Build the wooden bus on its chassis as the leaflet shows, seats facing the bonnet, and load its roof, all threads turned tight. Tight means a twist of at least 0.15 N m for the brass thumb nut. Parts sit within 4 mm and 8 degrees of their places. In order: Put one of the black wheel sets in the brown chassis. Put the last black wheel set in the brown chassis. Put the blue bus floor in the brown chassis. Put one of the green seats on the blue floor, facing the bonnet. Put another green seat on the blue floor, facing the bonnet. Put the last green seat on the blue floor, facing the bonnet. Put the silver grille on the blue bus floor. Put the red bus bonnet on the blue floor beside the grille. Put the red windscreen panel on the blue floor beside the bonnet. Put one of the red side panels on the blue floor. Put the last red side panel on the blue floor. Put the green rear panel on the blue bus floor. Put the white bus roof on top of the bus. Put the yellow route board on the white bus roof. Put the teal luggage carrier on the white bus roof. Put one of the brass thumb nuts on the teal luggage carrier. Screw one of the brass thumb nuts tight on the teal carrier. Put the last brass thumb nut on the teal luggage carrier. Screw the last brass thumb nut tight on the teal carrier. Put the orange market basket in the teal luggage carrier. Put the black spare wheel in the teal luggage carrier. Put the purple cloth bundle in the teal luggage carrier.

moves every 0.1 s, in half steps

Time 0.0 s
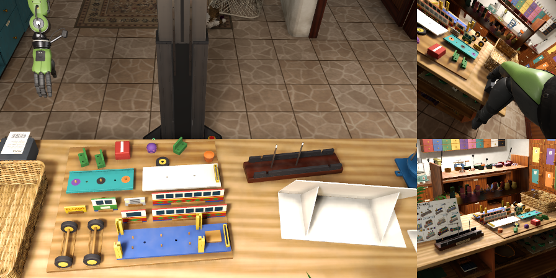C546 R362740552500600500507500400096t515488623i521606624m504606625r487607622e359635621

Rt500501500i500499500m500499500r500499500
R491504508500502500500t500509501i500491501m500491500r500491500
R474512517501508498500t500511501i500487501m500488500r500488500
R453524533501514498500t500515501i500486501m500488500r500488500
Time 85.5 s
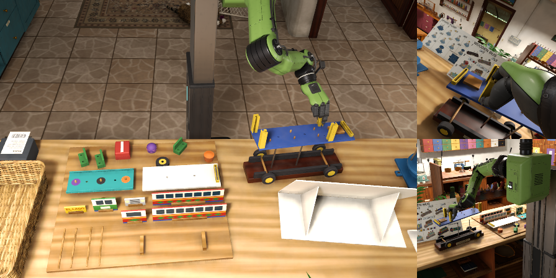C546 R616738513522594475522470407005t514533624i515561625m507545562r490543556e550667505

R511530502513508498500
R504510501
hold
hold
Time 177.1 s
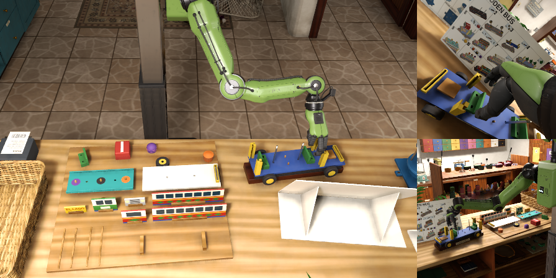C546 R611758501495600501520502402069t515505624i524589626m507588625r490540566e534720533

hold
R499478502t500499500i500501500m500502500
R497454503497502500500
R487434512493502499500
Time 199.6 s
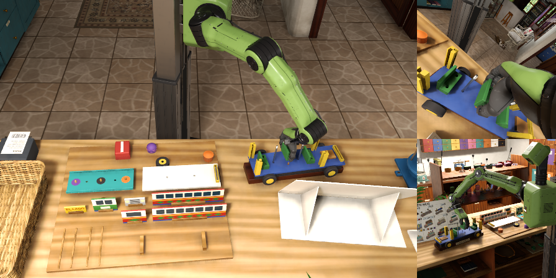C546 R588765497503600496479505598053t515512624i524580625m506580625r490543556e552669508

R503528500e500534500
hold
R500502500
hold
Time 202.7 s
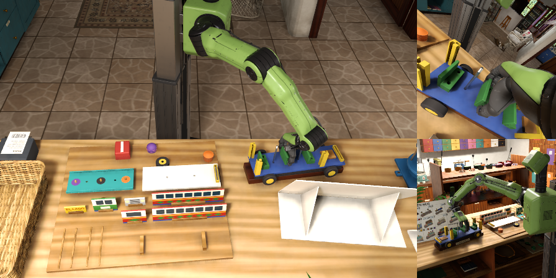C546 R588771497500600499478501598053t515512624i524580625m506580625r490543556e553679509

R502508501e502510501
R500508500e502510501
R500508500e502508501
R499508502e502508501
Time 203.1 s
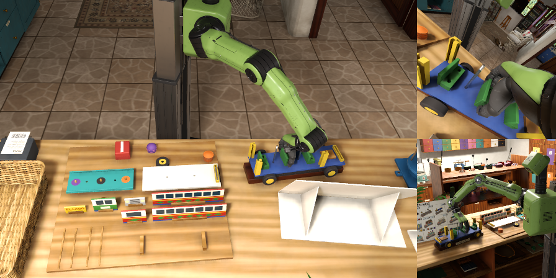C546 R588773497500600499478501598053t515512624i524580625m506580625r490543556e553681509

R499506502e502506501
R500504500e502506501
hold
hold
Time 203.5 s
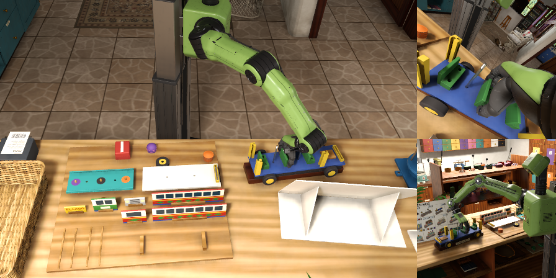C546 R588773497500600499478501598053t515512624i524580625m506580625r490543556e553682509

hold
Rt500513499i500494499m500493498
Rt500505500i500497500m500497500
Rt500499500i500501500m500501500
Rt500498500i500502500m500502500
Rt500497500i500503500m500503500
Rt500497500i500504500m500504500
Rt500495500i500506500m500506500r500498504
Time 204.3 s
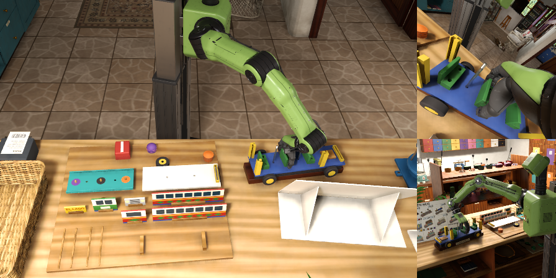C546 R588774497500600499478501598059t515509624i524583625m506583625r490543556e553682509

Ri500505500m500505500r500499505
Rr500499505
Rr500499505
Rr500499504
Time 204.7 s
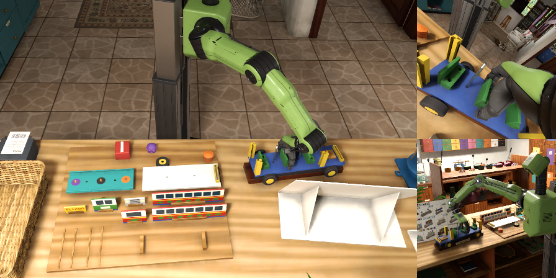C546 R588774497500600499478501598069t515505624i524588625m506588625r490542562e553682509

Rr500499504
hold
hold
hold
R500492500e502494501
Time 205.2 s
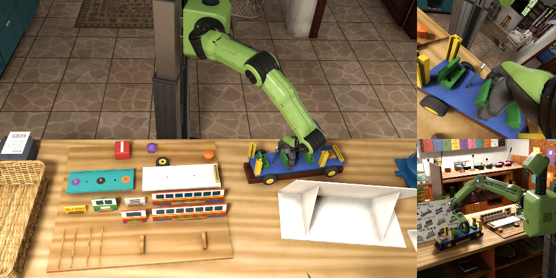C546 R588774497500600499478501598069t515505624i524588625m506588625r490541566e553682509

R500482500e502482501
R499472502e502472501
R499464502e502464501
R499454502e500458500
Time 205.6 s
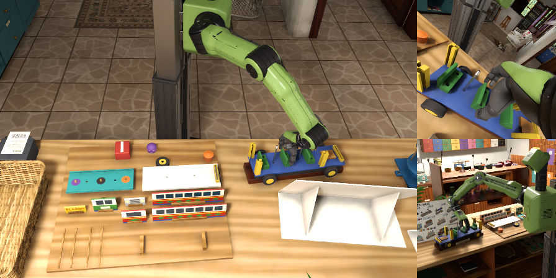C546 R588767497500600499478501598069t515505624i524588625m506588625r490541566e553676509

R500446500e500454500
R500444500e500452500
R499448502e500454500
R499450502e500454500
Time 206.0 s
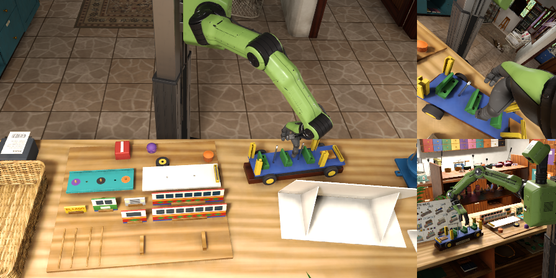C546 R588756497500600500479500598069t515505624i524588625m506588625r490541566e553666509

R499454502e502456501
R499454502e502456501
R499452502e502456501
R499450502e500456500
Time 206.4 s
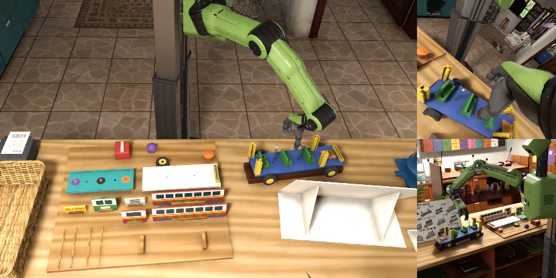C546 R588747497500600500479500598069t515505624i524588625m506588625r490541566e553656509

R497452500e500456500
R497454500e502456501
R499456502e502456501
R499452502e502456501
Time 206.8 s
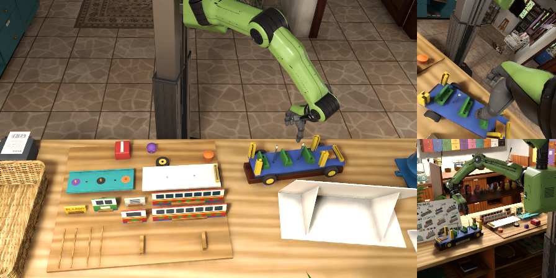C546 R588736497500600500479500598069t515505624i524588625m506588625r490541566e553646509

R499450502e502454501
R500452500e502454501
R499454502e502456501
R499452502e502456501
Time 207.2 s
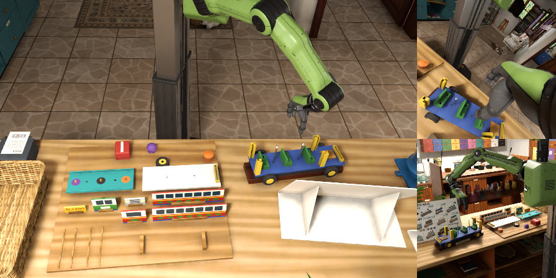C546 R588726497500600500479500598069t515505624i524588625m506588625r490541566e553636509

R499452502e502456501
R499456502e502456501
R499464502e503460500
R499472502e503468500
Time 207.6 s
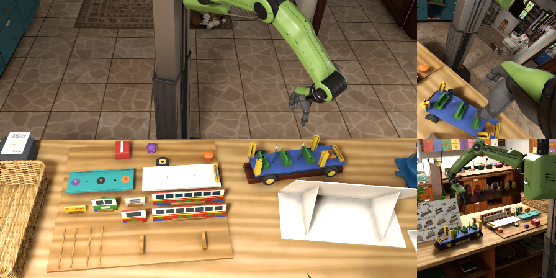C546 R588718497500600499478501598069t515505624i524588625m506588625r490541566e553626509

R500482500e503480500
R500492500
hold
hold
R486504485500510500500t500509500i500492500m500492500
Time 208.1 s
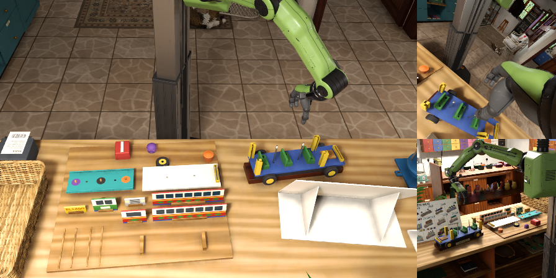C546 R588716497500600499478501598069t515505624i524588625m506588625r490541566e553624509

R470512471502524501500t500513500i500488500m500488500
R449526455502540501500t500512500i500488500m500488500
R435534443502550501500t500511500i500488500m500488500
R428538440502556501500t500510500i500488500m500488500
